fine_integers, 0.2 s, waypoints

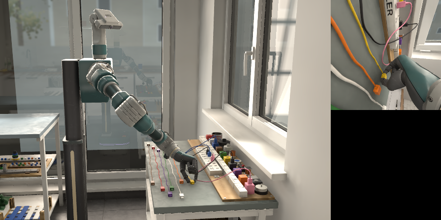R 472 -381 814, 4 -71 -71, 100 2 3, 3, tips 14 34 124, 16 60 125, 6 44 67, -9 40 59, -21 40 54. Base. Camera 187 -1806 1434, 11 97 -20, 99 -11 1
47156,-38078,81391,17403,17563,-6909,348,1399,3366,12380,1563,6030,12503,614,4397,6670,-947,3995,5910,-2111,3967,5393,0,0,0

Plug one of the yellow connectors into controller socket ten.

47270,-38040,84255,17615,17723,-6617,0,1601,4624,11979,1800,4634,12008,614,4397,6370,-954,4051,5789,-2113,4076,5191,-1,-7,-2
